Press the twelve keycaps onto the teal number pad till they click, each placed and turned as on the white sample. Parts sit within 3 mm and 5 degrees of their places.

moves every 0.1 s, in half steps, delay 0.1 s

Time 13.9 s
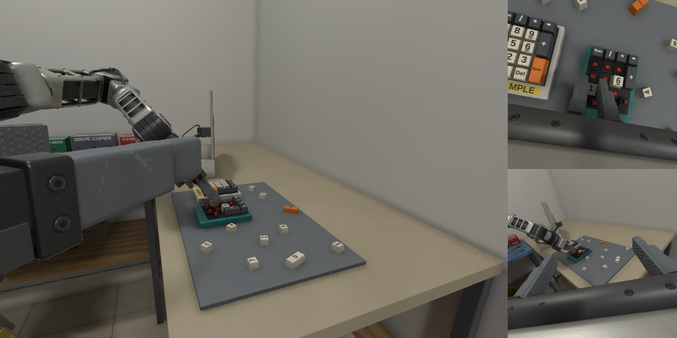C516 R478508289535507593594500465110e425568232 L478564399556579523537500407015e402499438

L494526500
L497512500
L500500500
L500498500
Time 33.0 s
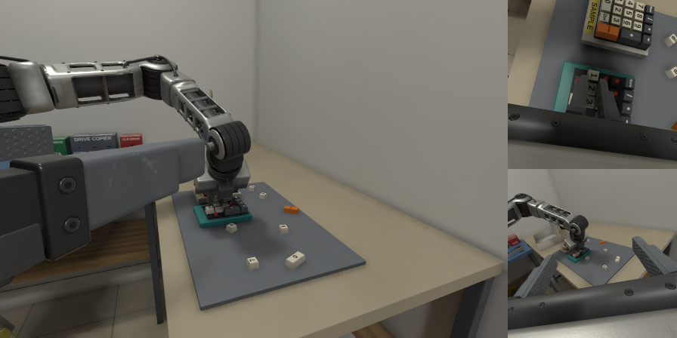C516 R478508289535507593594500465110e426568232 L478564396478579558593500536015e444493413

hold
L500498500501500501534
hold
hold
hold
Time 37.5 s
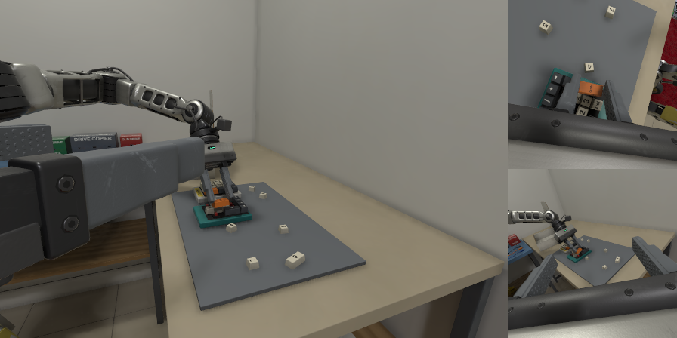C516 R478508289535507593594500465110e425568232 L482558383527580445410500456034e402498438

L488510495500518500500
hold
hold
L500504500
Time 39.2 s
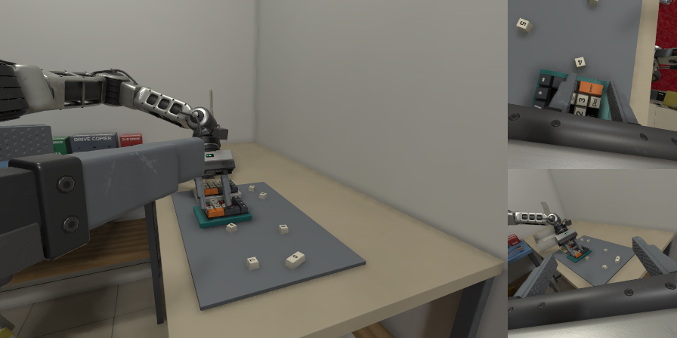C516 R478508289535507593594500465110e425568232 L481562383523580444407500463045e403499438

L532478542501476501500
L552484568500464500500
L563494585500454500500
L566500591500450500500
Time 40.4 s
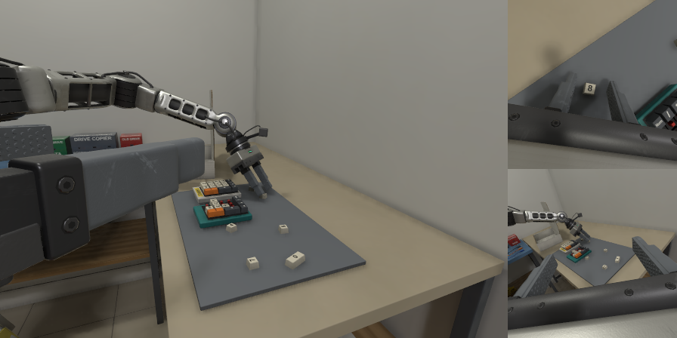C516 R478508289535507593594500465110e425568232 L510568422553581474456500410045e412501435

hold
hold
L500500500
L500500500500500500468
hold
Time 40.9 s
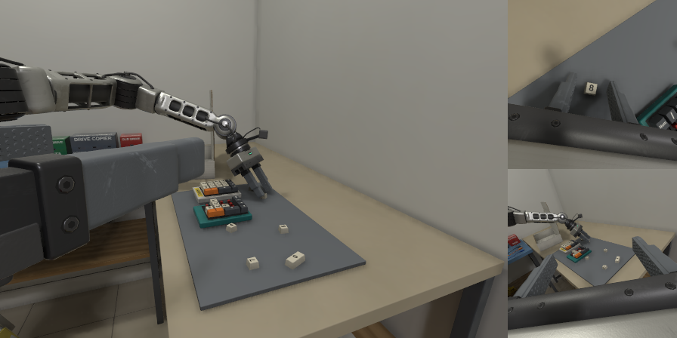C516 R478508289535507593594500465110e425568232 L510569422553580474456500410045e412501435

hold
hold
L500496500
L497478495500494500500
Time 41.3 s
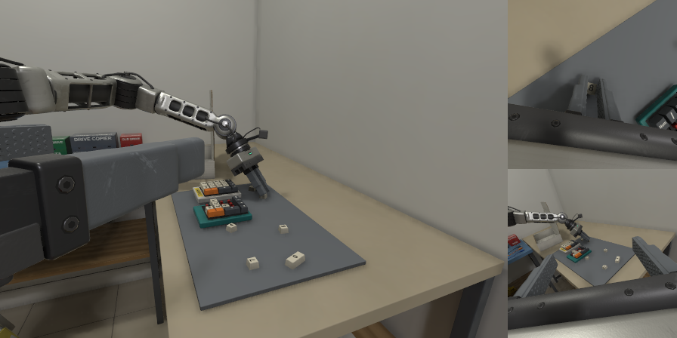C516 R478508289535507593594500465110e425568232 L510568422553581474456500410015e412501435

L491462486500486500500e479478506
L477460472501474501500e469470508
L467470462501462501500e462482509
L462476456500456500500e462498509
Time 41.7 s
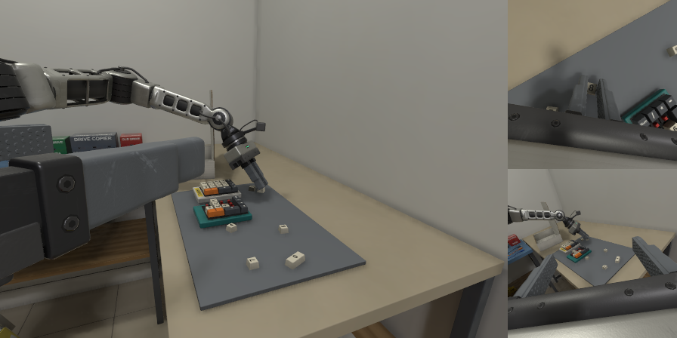C516 R478508289535507593594500465110e425568232 L505561416557581485473501404015e406496437

L462482453499454499500e472510507
L460488451499452499500e490512502
L459494450500448500500e504510501
L459496450500448500500
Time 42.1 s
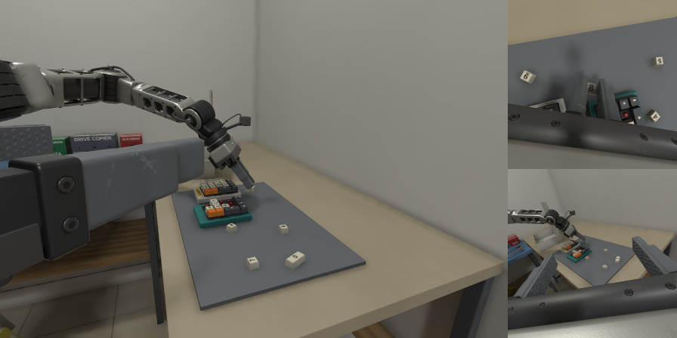C516 R478508289535507593594500465110e425568232 L497558407559581502503501400015e403498438

L460502454499452499500
L471510466499464499500
L483514480500476500500
L492508491
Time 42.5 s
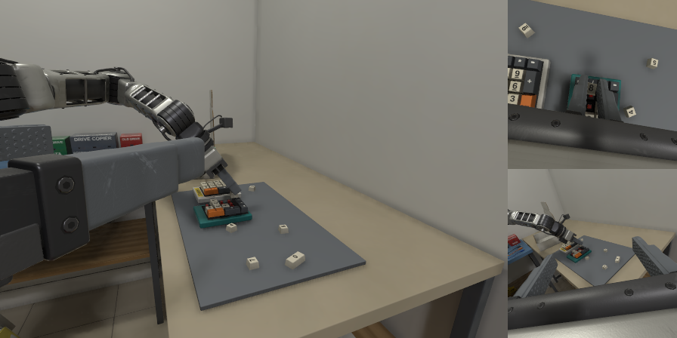C516 R478508289535507593594500465110e425568232 L490559399556580520533500406015e409498436

hold
hold
hold
L500506500499498501493
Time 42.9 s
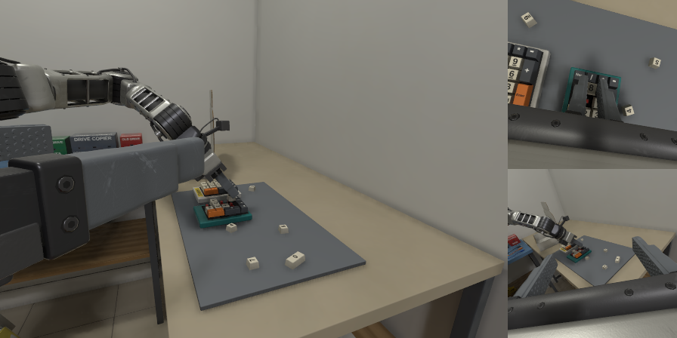C516 R478508289535507593594500465110e425568232 L489560398556580522536501407015e410499436

L499510501500498500493
L499516501500500500493
L497520500
L499522499
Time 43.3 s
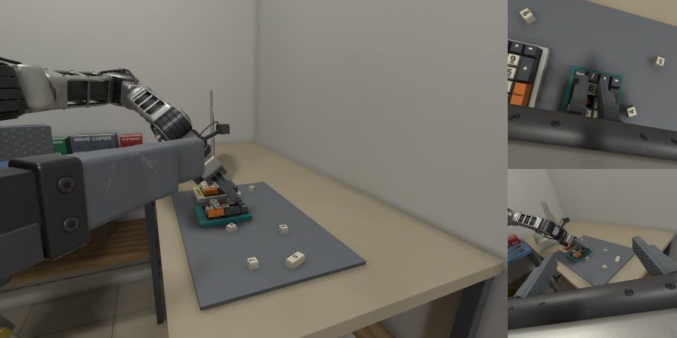C516 R478508289535507593594500465110e425568232 L489563398555580522537500407014e410499436

L497524497
L494532498
L491540498
L493536499
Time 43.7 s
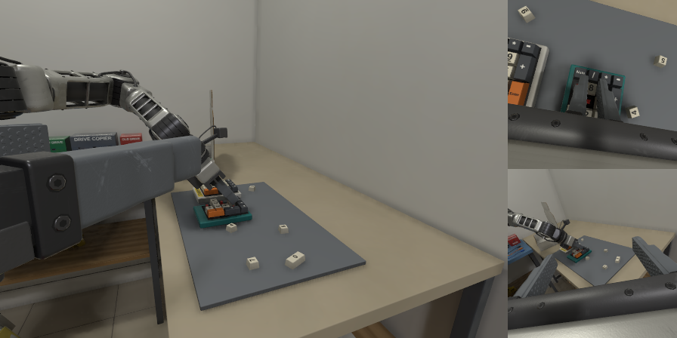C516 R478508289535507593594500465110e425567232 L489564398558578523537501407015e410500436

L494528498
L497514500
L500502500496500507500
L500500500
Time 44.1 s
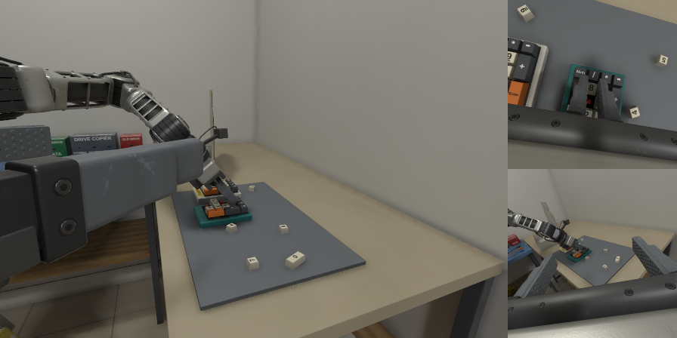C516 R478508289535507593594500465110e425568232 L489564398556580522537500407015e410500436

hold
hold
L500498500500500500516
hold
hold
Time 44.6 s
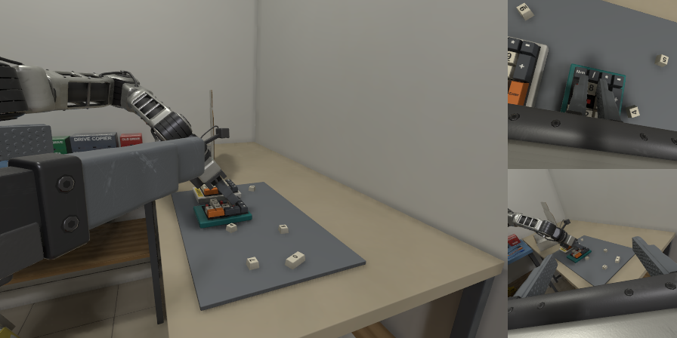C516 R478508289535507593594500465110e425568232 L489564398555580522537500407031e410500436

hold
L501498499
L505480491500498500500e514484494
L516462479500494500500e528480490
L535460451500488500500e572478470
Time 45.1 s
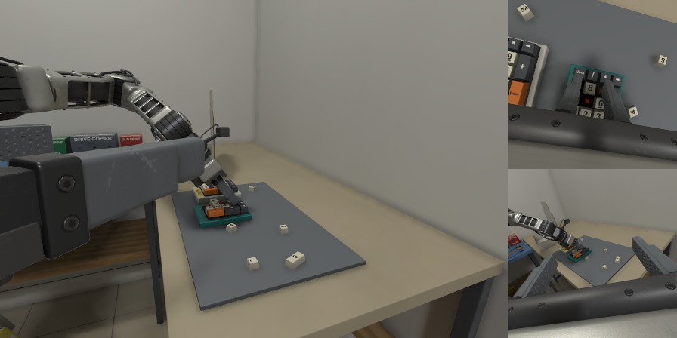C516 R478508289535507593594500465110e425568232 L490561397555580523538500407030e413498435

Re500500500 L552472426500482500500e607480448
L560484411500478500500e622484429
Re504504498 L562494408500478500500e615492415
L562502406500478500500e606498404
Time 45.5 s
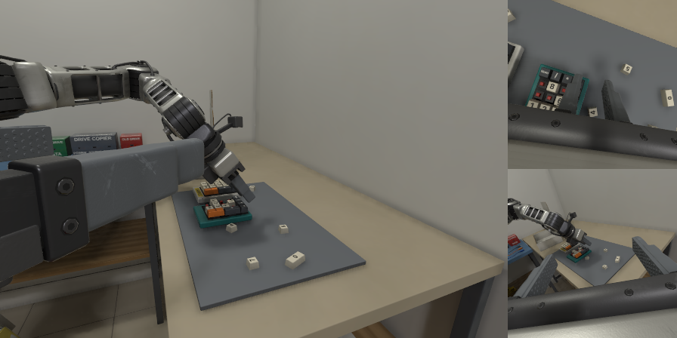C516 R478508289535507593594500465110e425567232 L503555378551581531552500415030e437494420

L562510406500478500500e593506398
L561518407500478500500
L559528413500480500500
L549538426499484499500
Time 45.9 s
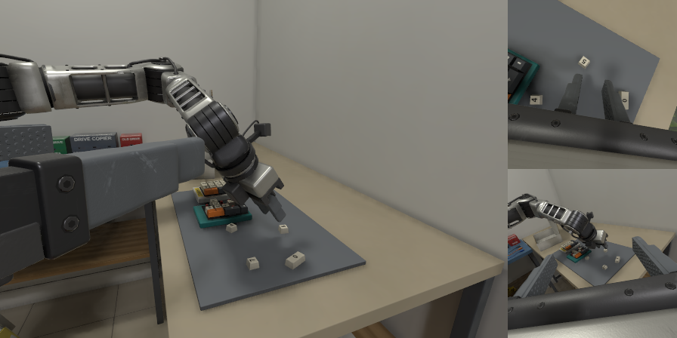C516 R478508289535507593594500465110e425568232 L516559358544581539566501425030e455498397

L536544444499488499500
L522542469
L509534487501498499500
L503520497
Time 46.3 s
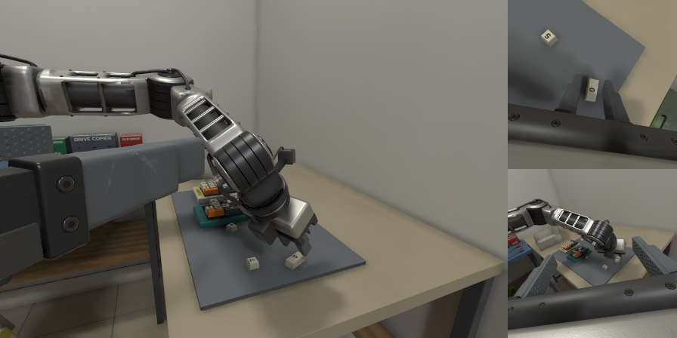C516 R478508289535507593594500465110e425568232 L521568350542581542570500429030e459504385

hold
hold
hold
L500500500500500500482
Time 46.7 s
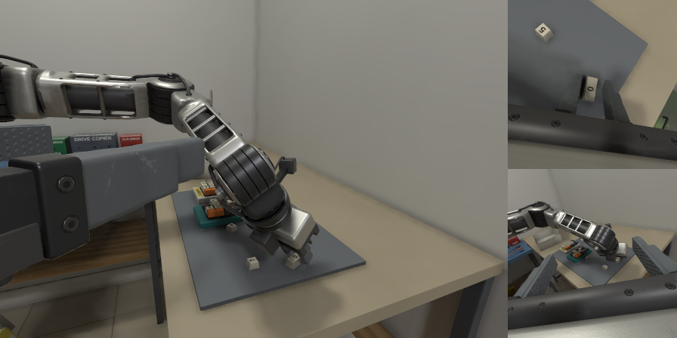C516 R478508289535507593594500465110e425568232 L521569350542580542570500429030e460504385

hold
hold
hold
L496488504500506500500
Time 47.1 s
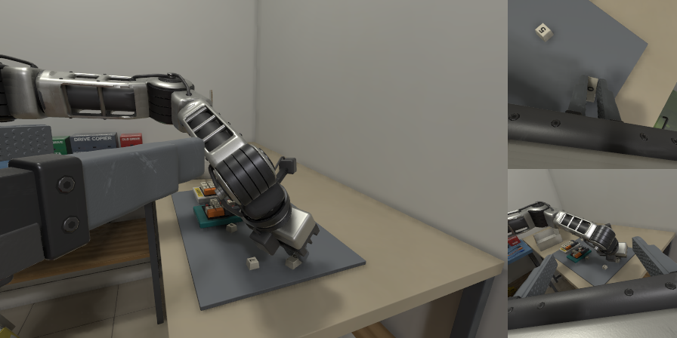C516 R478508289535507593594500465110e425568232 L521569350542580542570500429015e460504385

L489468509500514500500
L479456524500530500500
L461458541499552501500
L449468551499566501500e428466626
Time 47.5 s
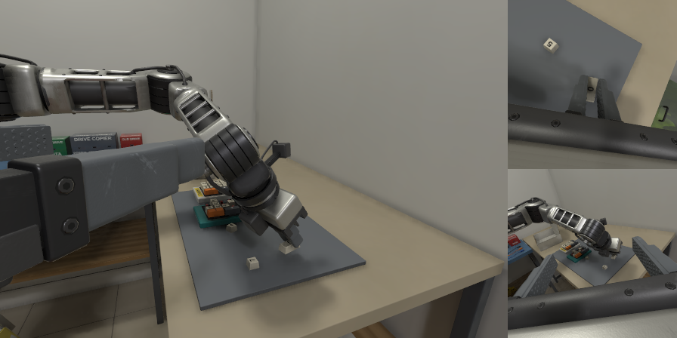C516 R478508289535507593594500465110e425568232 L515560357552581527546500411015e454498399

L442478553500570500500e410474626
L441486552500572500500e395484615
L441490552500572500500e383496605
Re503500500 L441494549499570501500e379500585
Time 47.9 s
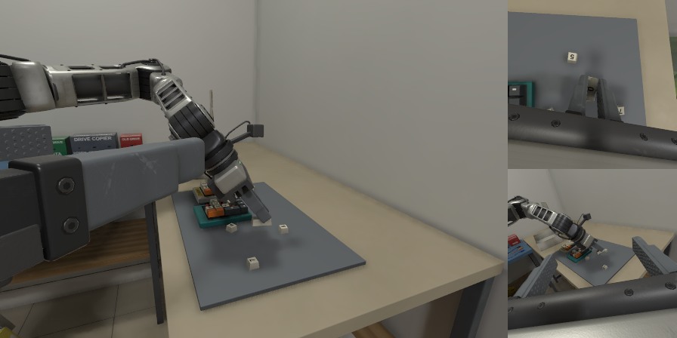C516 R478508289535507593594500465110e425567232 L504557367560580500501500400015e432495424

L443496549500566503500
L449496546501564501500
L452496543500560500500
L452500543500558500500
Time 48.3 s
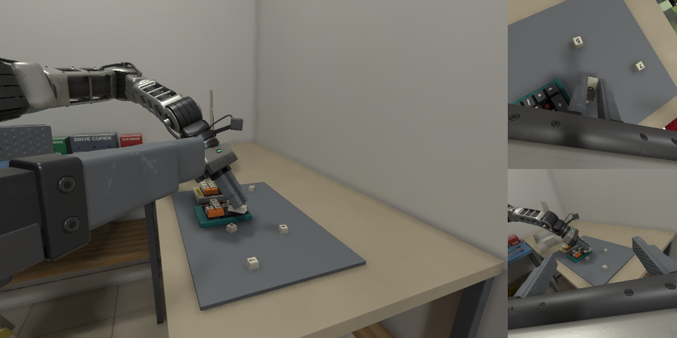C516 R478508289535507593594500465110e425568232 L492556377553581473455499411015e409496436

L453502541500556500500
L453504541501556499500
L451506540500558500500
L451508540500556500500
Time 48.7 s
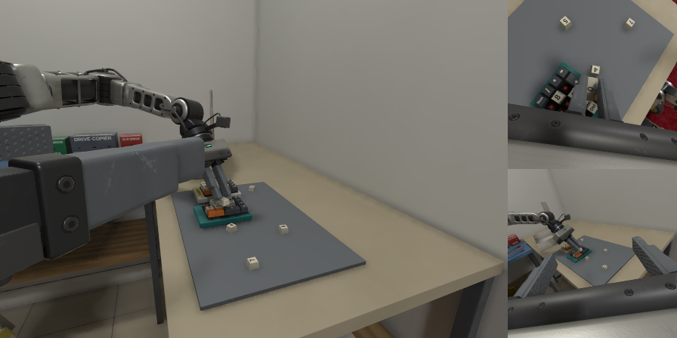C516 R478508289535507593594500465110e425568232 L481557387535580452420499440015e396500439

L456508538500552500500
L465512528500540500500
L478516515500528500500
L491512508
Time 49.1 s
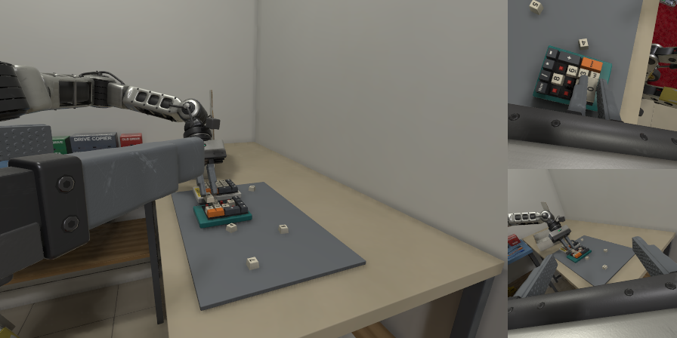C516 R478508289535507593594500465110e425568232 L474559392522580445408500462015e393501439

hold
L500500500
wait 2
L499504499
L500508497
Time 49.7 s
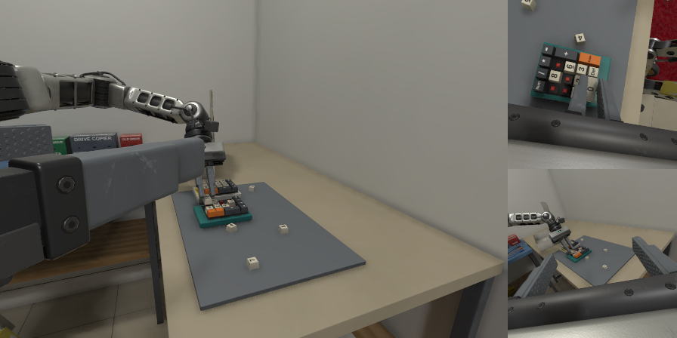C516 R478508289535507593594500465110e425568232 L474560393522580445407500463015e393501439

L500512500
L500514500
L500510500
hold
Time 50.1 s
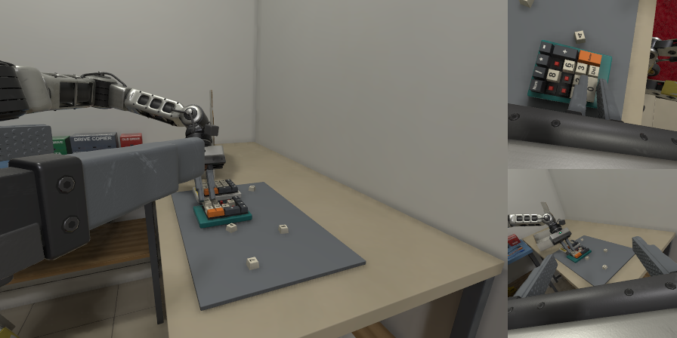C516 R478508289535507593594500465110e425568232 L474562392521580445407499463015e394501439

hold
hold
L500500500500500500515
hold
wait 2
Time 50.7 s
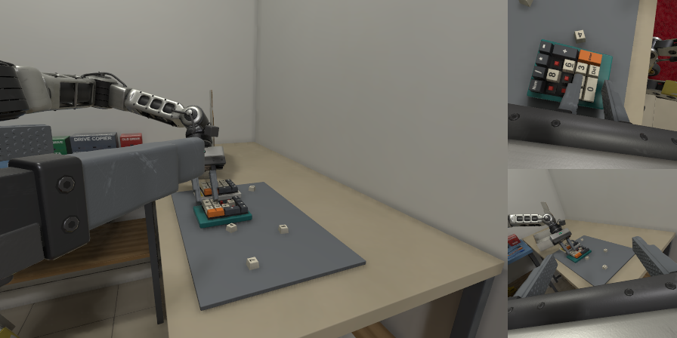C516 R478508289535507593594500465110e425568232 L474562392521580445407499463030e394501439

L505488494501496499500
L513468485503488500500
L532464467501474501500
L559482443503458503500e546480493
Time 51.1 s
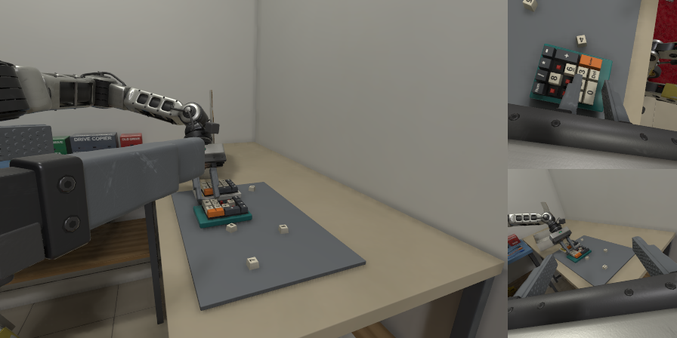C516 R478508289535507593594500465110e425568232 L476558390525581447410500457030e395500439

L571508432506450502500e576474487
L562538440504454504500
L541554456501466501500
L521554479500482500500
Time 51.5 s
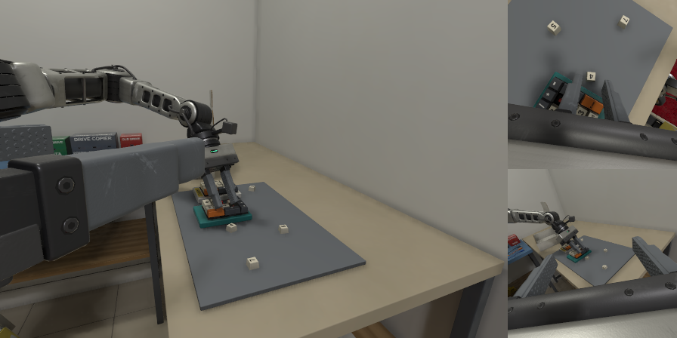C516 R478508289535507593594500465110e425568232 L489562377538583460428500430030e411497436

L507538493
L500520500
hold
hold
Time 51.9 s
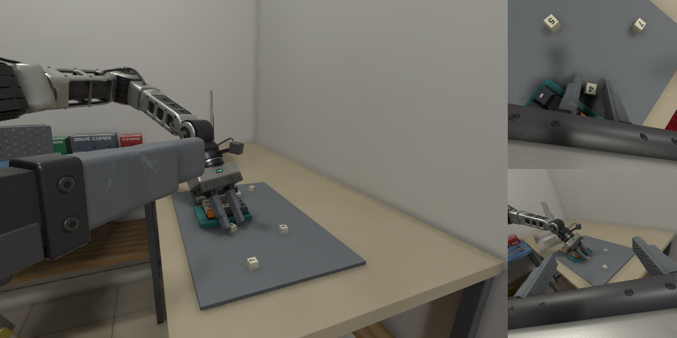C516 R478508289535507593594500465110e425568232 L491569375541583462432500427030e413498435

hold
L500500500500500500483
hold
hold
hold
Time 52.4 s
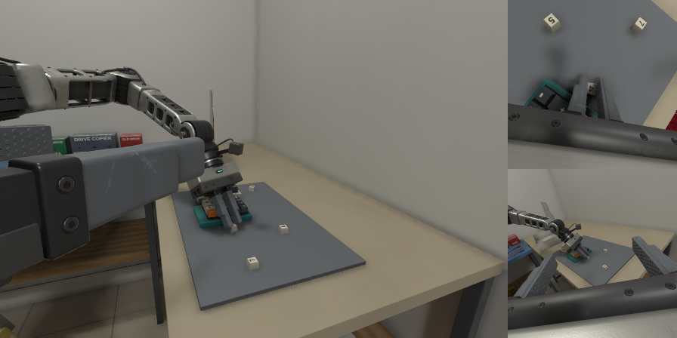C516 R478508289535507593594500465110e425568232 L491569375541583462432500427015e413498435

L501490501500502500500
L499468504500510500500
L496452510501524501500
L490456518501546501500
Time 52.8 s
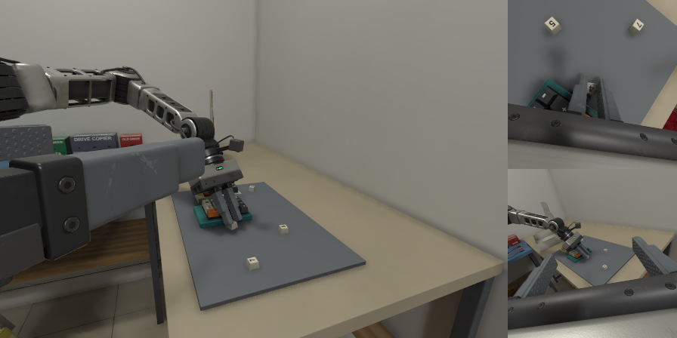C516 R478508289535507593594500465110e425568232 L491564376538583460428500431015e411497435

L489464522500562500500
L486474525500570500500
L483480525500574500500
L483488525500576500500
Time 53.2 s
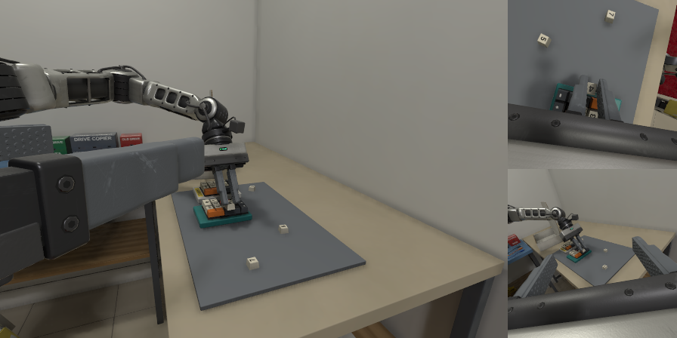C516 R478508289535507593594500465110e425568232 L488557381516584448405500470015e413498435

L485492529499576499500
L485496529500574500500
L483498531500574500500
L483500531500576500500
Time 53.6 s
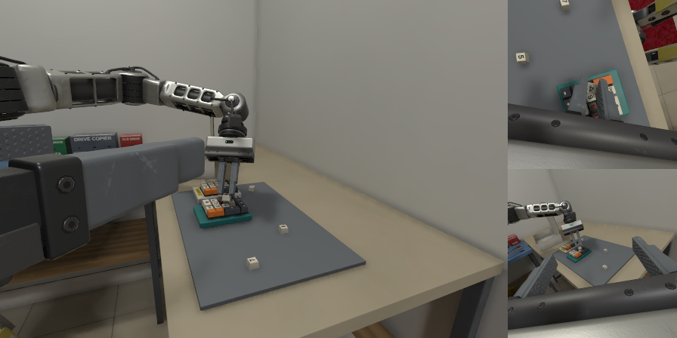C516 R478508289535507593594500465110e425568232 L484555388483583447405500531015e424499430

L485504532501574501500e553496467
L486504533501574501500e549492466
L486506533501572499500e546494469
L486512531500566500500
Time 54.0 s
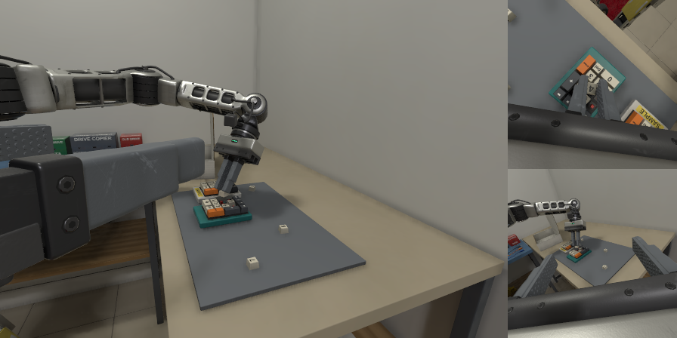C516 R478508289535507593594500465110e425568232 L482556394460583462431500572015e434498423

L490512526500556500500
L493516517500540500500
L496518510500526500500
L498512506
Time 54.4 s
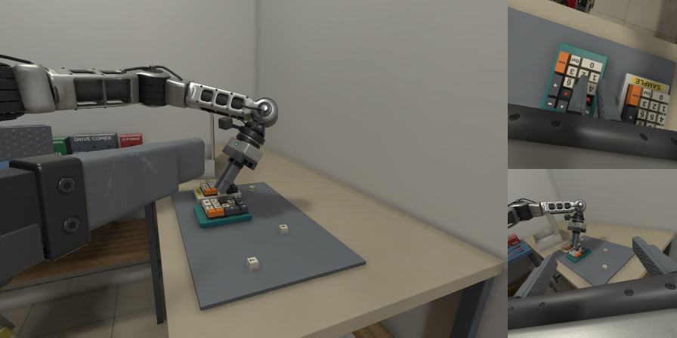C516 R478508289535507593594500465110e425568232 L480559399449583478461500592015e438499420

hold
hold
hold
L501504499500500500493
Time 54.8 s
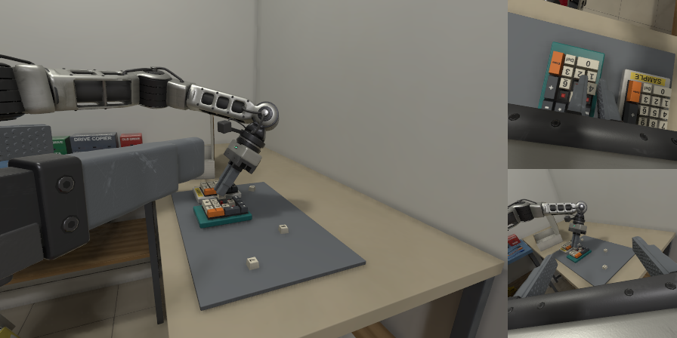C516 R478508289535507593594500465110e425568232 L479560400448583480464500593015e438499420

L500508497500500500493
L499514499500500500493
L500518500
L500522500
